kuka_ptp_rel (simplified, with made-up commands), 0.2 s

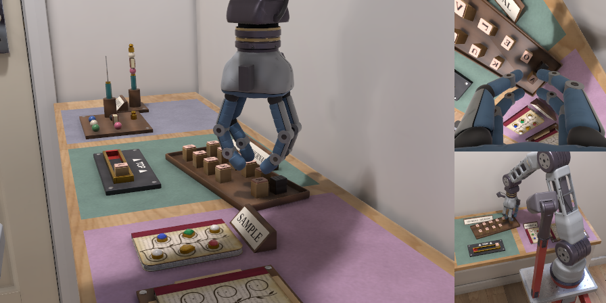R joints -22 23 117 0 39 63, 749 176 59, 0 0 -100, 74 -67 0, 22, tips 18 -19 147, 18 19 146, -18 19 147, -18 -18 146. Torso joints 321. Camera 488 -463 288, 31 90 -30, 95 -33 -1

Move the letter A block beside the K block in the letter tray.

PTP_REL {A1 0.05, A2 -0.65, A3 1.63, A4 0.09, A5 -0.85, A6 21.15}
